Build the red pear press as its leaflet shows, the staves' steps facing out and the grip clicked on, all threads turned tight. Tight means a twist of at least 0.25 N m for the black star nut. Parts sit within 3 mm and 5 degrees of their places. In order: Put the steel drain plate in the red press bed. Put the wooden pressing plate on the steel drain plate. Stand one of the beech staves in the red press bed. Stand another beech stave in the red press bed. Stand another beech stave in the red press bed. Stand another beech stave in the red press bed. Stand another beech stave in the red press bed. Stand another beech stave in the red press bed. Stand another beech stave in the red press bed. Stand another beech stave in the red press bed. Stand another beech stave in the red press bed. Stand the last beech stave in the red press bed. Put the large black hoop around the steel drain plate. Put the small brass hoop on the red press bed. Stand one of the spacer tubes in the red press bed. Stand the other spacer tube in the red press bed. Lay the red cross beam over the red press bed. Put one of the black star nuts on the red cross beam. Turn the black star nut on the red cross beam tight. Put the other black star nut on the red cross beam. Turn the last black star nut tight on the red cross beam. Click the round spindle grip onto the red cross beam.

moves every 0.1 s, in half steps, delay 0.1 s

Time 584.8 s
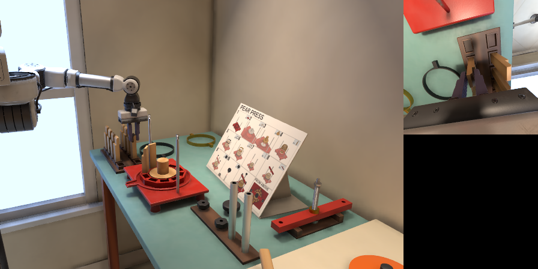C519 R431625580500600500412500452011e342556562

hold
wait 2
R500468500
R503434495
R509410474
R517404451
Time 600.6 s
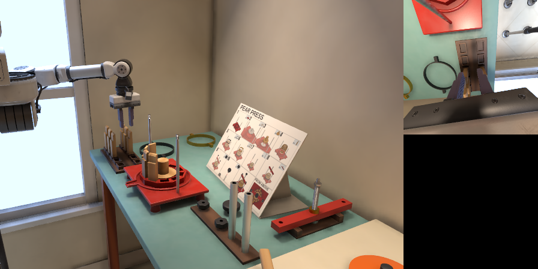C519 R425608577500600499417500444030e336558560

R496542580502516499500
R501536546502508499500
R503520518
R503508503
hold
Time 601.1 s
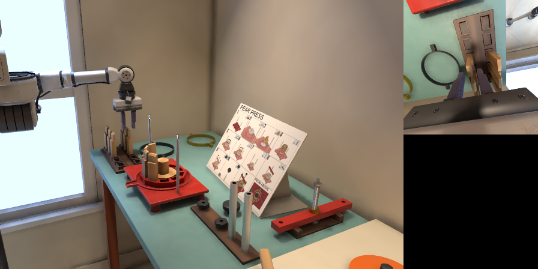C519 R424616592500600500412500452030e338563562

R502502499
hold
hold
hold
R502518499
R502536499
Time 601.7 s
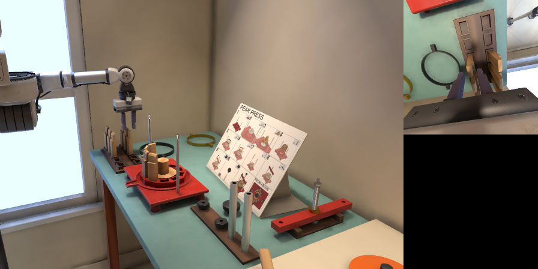C519 R424616592500600500412500452030e338563562

R502542501
R502536501
R502520499
hold
hold
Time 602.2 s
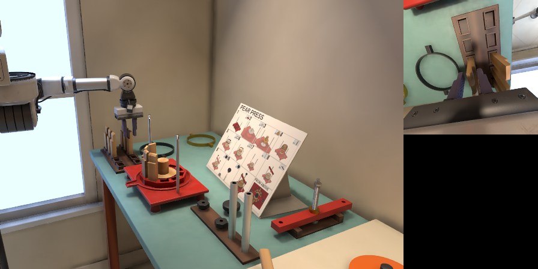C519 R425624592500600500412500452030e338567562

R500500500500500500470
hold
hold
hold
hold
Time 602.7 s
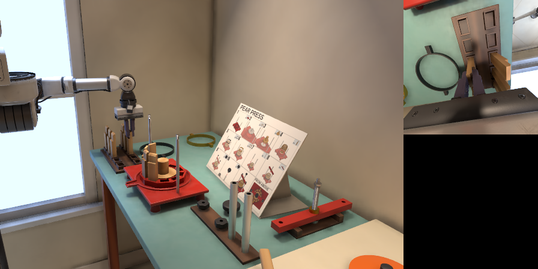C519 R425624592500600500412500452010e339567562

hold
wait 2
R500470500
R501436496e504476501
R504414472500492500500
R509412445500480500500
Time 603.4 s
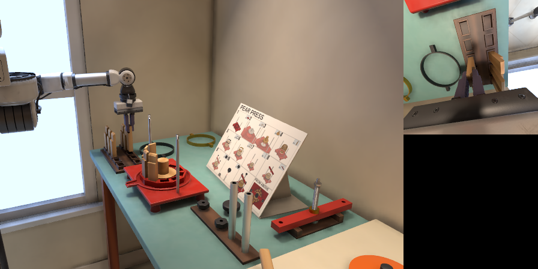C519 R425616591500600500413500451010e339564562

R514416419500470500500
R519424399498464501500
R525430391498460501500
R531432391498458499500
R539432391498456499500
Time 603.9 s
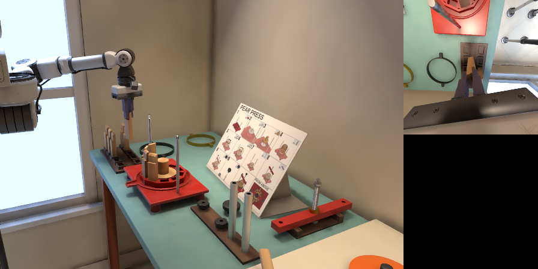C519 R429595568500600501431500428010e339552561

R544432392498456501500
R550434392500456500500
R555436395499456498500
R564444396499454498500
R572458396498452499500e597458497
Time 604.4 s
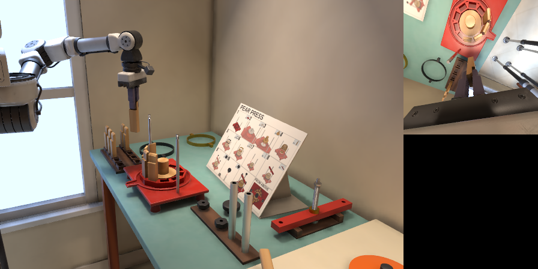C519 R441578540500600501464501407010e352535559

R581478398498452499500e613484503
R586496400499452498500e621498501
R588508408499452498500e627514495
R584518417499456498500e617514487
R561550445499470498500
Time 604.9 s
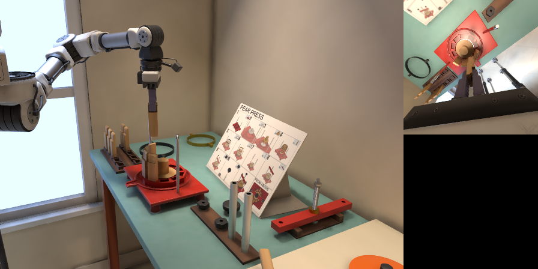C519 R462575514500600500507500400010e381530558

R535582471499484498500
R514610490499492498500
R504622499
R501612502
R499590502
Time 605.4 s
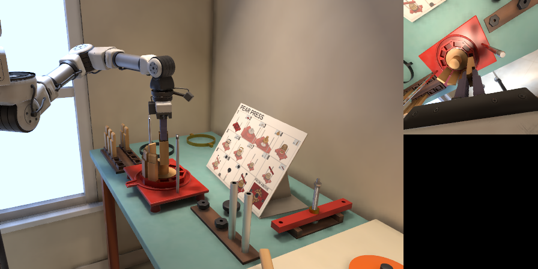C519 R469600508500600500518500402010e394538559

R498556501
R500526500
R500508500
hold
hold
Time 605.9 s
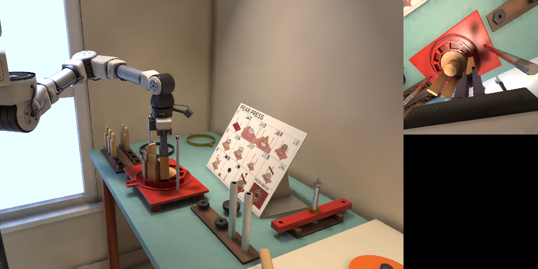C519 R469610508500600500518500402010e395544560

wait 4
R501502502499500502500
R501506502497502503500
R501512502
R501516502
R500520500
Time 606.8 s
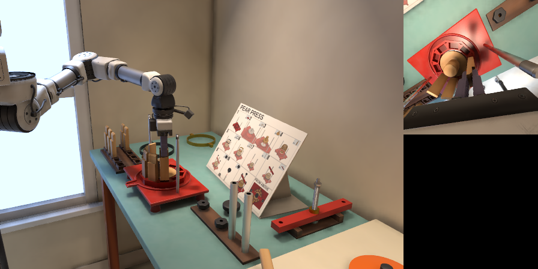C519 R469612509499600499517499402010e395545560

R500522500
R500524500
R500522500
R500514500
hold
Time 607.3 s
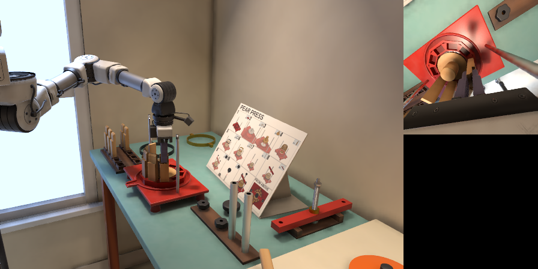C519 R469617509499600499517499402010e396548561

hold
R500506500500500500516
hold
hold
hold
hold
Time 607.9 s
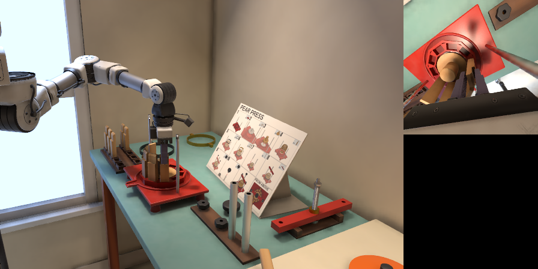C519 R469618509499600499517499402026e396548561

hold
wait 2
R500468500
R497438503500502500504
R481430522500510500500e468476503
R463442544500520500500e443486510
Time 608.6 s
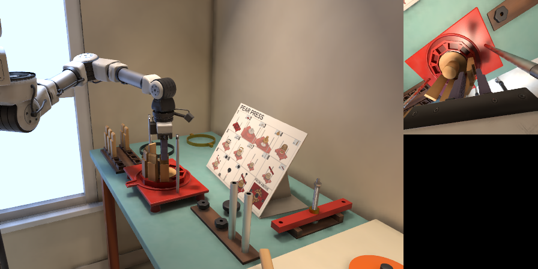C519 R469610509499600499516499401026e392544561

R441462571500534500500e412502519
R424480591500544500500e388518522
R417492601501548502500
R417496601501548502500
R417500601500550500500
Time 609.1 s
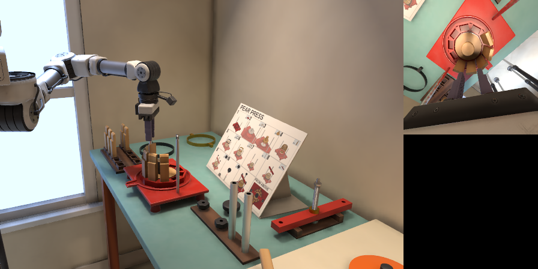C519 R454603528499600499486499401030e371547565

R415502602500550500500
R415508602501550502500
R417512601501548502500
R419518600502548499500
R416520599502550499500
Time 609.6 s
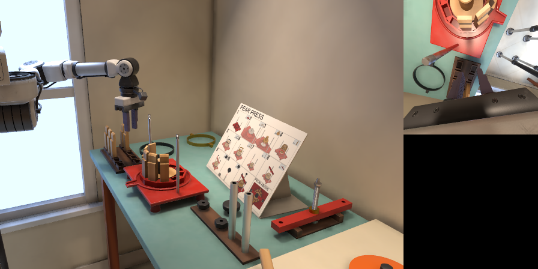C519 R432604554500600499445499417030e342555562

R416522599501550502500
R421526595501546502500
R435536579502538501500
R453542555502528499500
R475534530500516500500
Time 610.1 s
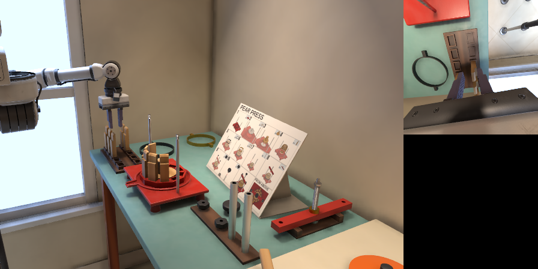C519 R412611579500600500416500446030e325562555

R491518513
R499508502
hold
hold
hold
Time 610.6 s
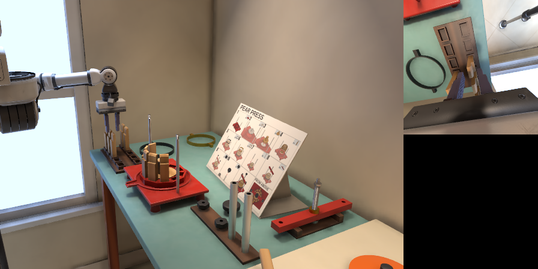C519 R408616583500600499412500452030e323565554

R501518502
R501538504502500501500
R501546504
R501538502e498526499
R500522500
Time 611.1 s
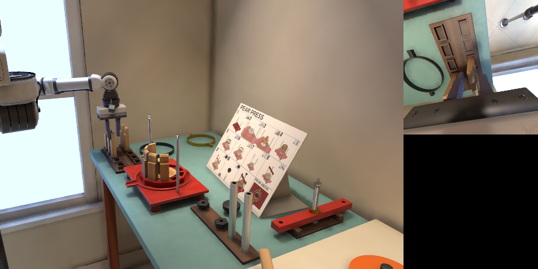C519 R409623583500600500412500452030e323568554

R500508500
hold
R500500500500502500470
hold
hold
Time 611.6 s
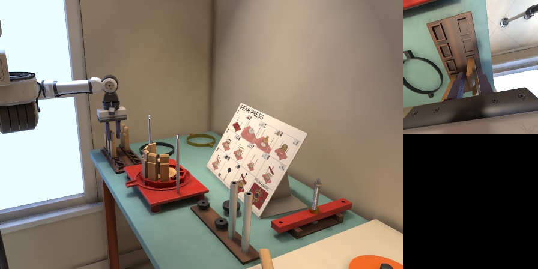C519 R409625583500600500412500452030e323570554

hold
hold
hold
hold
hold
R500468500
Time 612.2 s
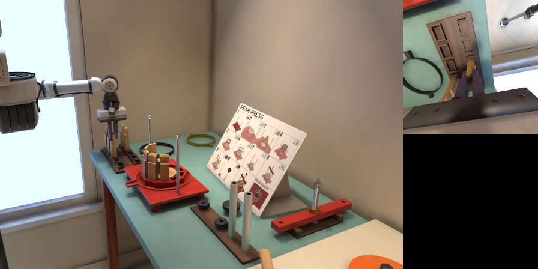C519 R409625583500600500412500452010e323570554

R505434496500496500500
R522412477500482500500
R542410457500468500500
R561414439499454498500
R574422425499444498500
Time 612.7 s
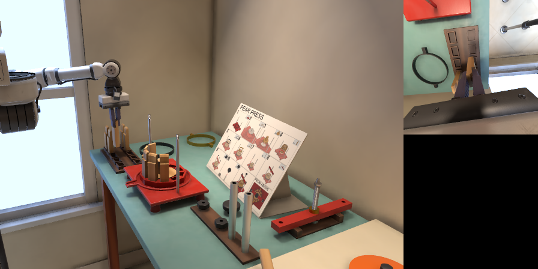C519 R414606578499600501421500439010e326561556

R583426418499438498500
R584428415499436498500
R582430416499434498500
R584434415499434498500
R587444412499432498500
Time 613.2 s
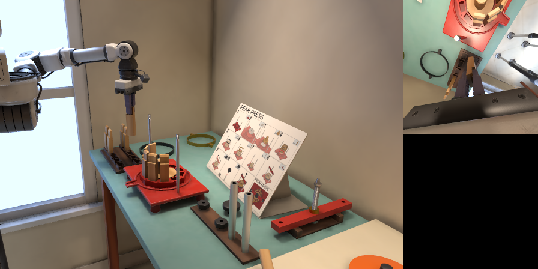C519 R435587556500600501466501406010e344545561

R590460409499430498500
R592482407499428498500e604456493
R596502406499426498500e612486499
R595516404499426498500e621510501
R596520406499426498500e620508490
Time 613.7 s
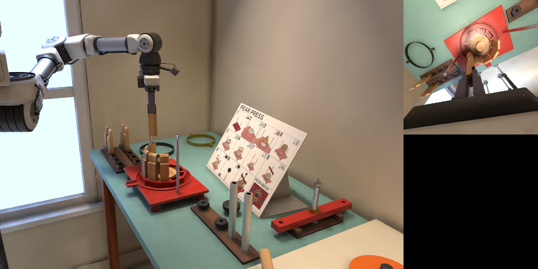C519 R459581532499600501529501404010e371532560

R587528412499430498500e612514484
R576538424499440496500e597526484
R548572451499460498500e565540496
R523600479499482498500
R507606496499494498500
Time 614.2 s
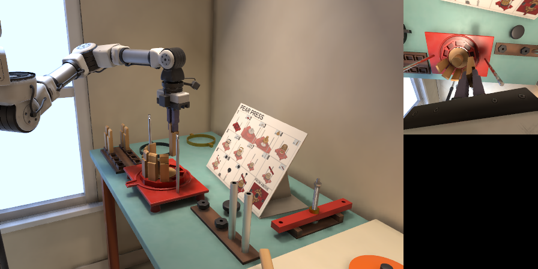C519 R477594513499600500571501430010e398537557

R500590500
R498558501
R499526502
R501508502
hold
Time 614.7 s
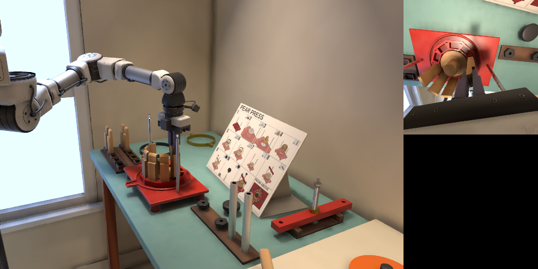C519 R478610513500600500572500431010e399546559

R500500500
hold
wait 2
R501502502499500502500
R501506502497500503500
R501512502
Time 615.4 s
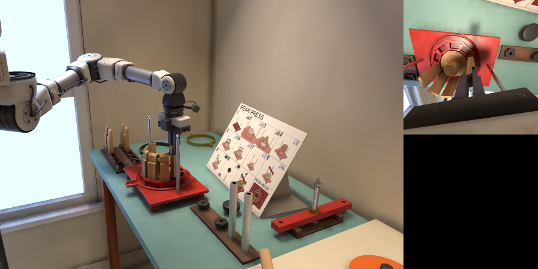C519 R478611513499600499572500431010e400546559

R500514500
R500518500
R500522500
R500526500
R500524500
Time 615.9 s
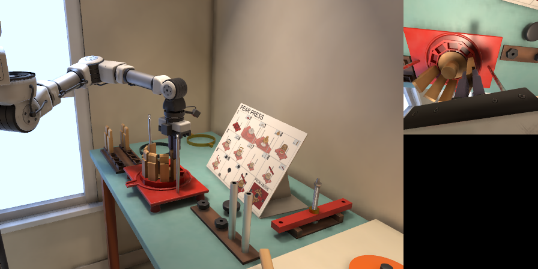C519 R478616513499600498572500431010e400549560

R500514500
hold
hold
R500502500500500500516
hold
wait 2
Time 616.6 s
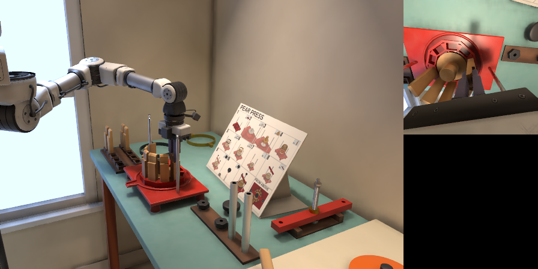C519 R478618513499600498572500431010e400550560

hold
hold
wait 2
R501470502500500500504
R500438506
R493428527
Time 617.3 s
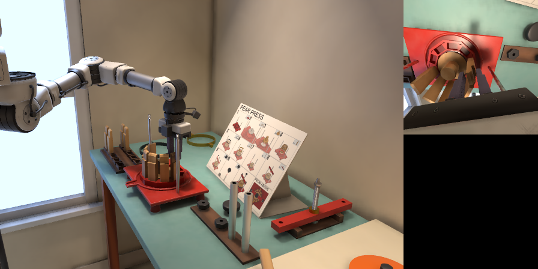C519 R478614513499600498572500431026e400549560

R484438553
R473458587
R463476611e426502519
R452488624e416510520
R448492623502498499500e419508515
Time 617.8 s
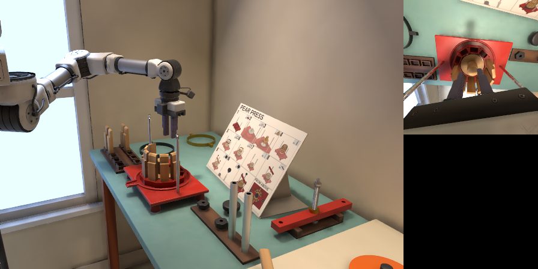C519 R471602533499600498572499431030e388543562

R443496620502490499500e424510511
R438500616502478501500
R433506613502458501500
R428510610502438499500
R423514608502428499500
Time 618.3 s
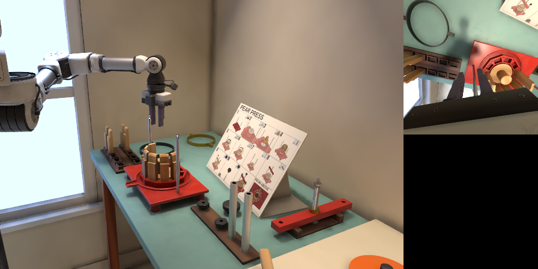C519 R456602564499600499586500449030e367546564

R417518603502426499500
R412520598502428499500
R409520595502428499500
R405524590502430499500
R407526581500432500500
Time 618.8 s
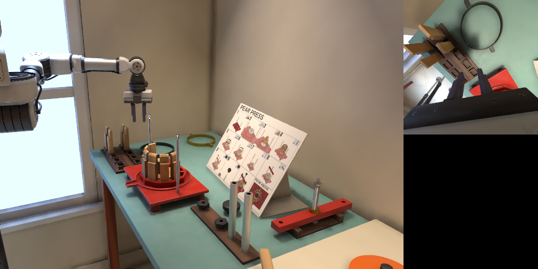C519 R433607590500600500599500513030e349546562

R421536564500446500500
R442540546502462499500
R468534526502478501500
R488520510
hold
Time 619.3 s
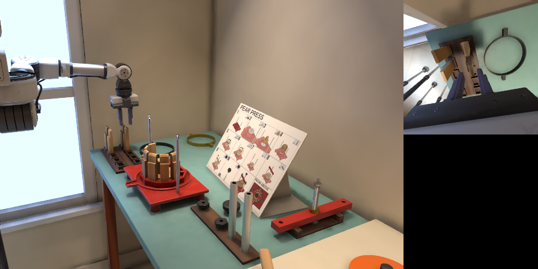C519 R418616603500600500588500548030e338549560

hold
R500500500
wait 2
R502518499499500498500
R502534501
R502542501
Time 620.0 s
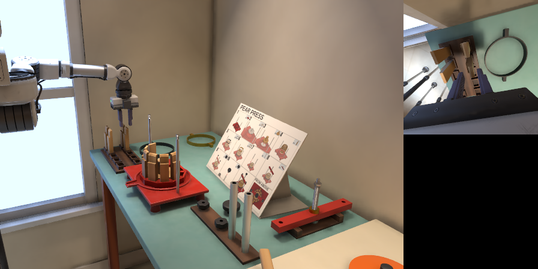C519 R418617603500600501588500548030e338550560

R502536501
R500522500
hold
hold
R502500499498498501470
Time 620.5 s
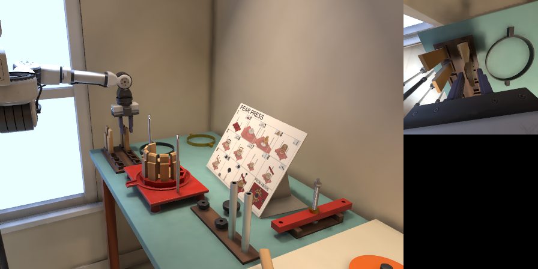C519 R418625603500600500588500548030e338554561

hold
R500500500500500500500
hold
hold
hold
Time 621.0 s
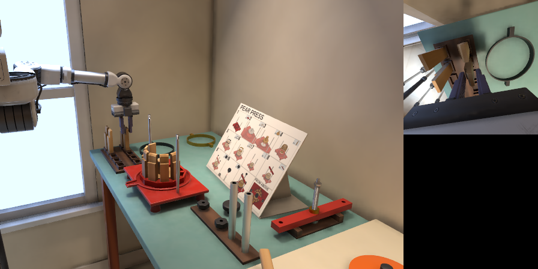C519 R418625603500600500587500548017e339554561

hold
hold
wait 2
R502464499e499490498
R509430495500506500500
R534414480500524500500
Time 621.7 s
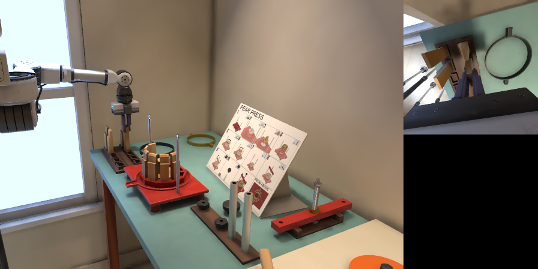C519 R419618603500600500588500547009e339551560

R563420459500546500500
R589430439500568500500
R601438423500582500500
R599444411501590502500
R595448402501592502500
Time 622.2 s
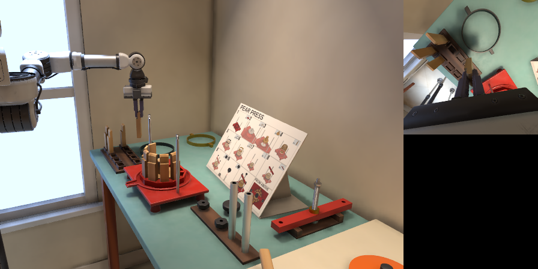C519 R440599586500600500599500487009e353544562

R586452394500594500500
R576456387498594501500
R565462377498594501500
R555468372500592500500
R545478373500588500500e556504500
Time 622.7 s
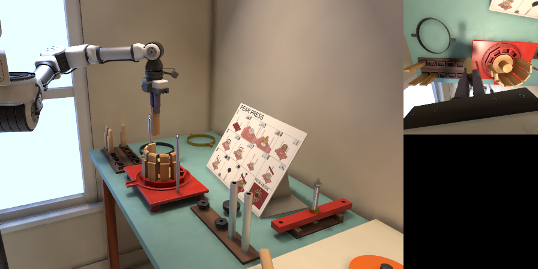C519 R458589560500600500562500422009e366540563

R531496385500578500500
R520546424498552501500
R508590462498524501500
R501608489498508501500
R499596498
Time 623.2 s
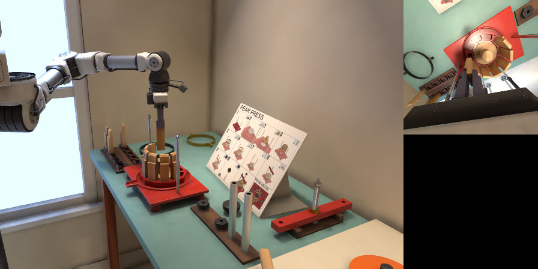C519 R464599539500600500518500402009e377545564

R500562500
R500528500
R501508502
hold
hold
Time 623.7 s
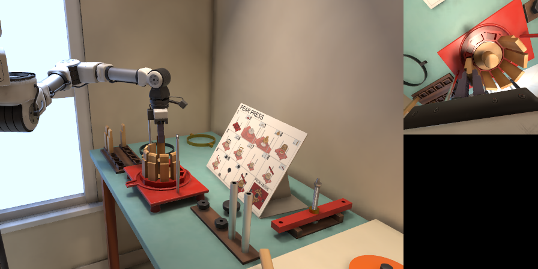C519 R464611539500600500518500402009e377552565

hold
R501502502
R502506501
R502512501499500498500
R502516501
R500518500
R500520500
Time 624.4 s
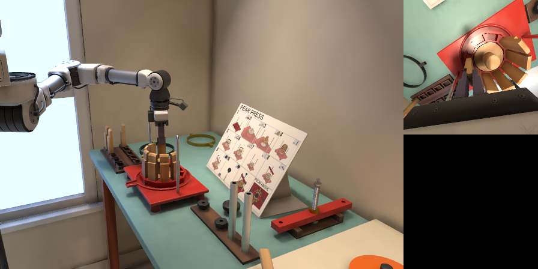C519 R464613539501600500518499402009e376554566

R500524500
R500524500
R500514500
R500508500
hold
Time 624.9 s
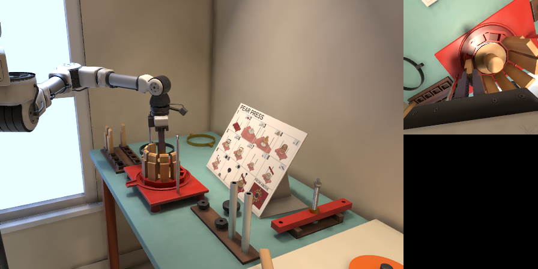C519 R464617539501600500518500402009e377555566

hold
R500508500500500500516
hold
hold
hold
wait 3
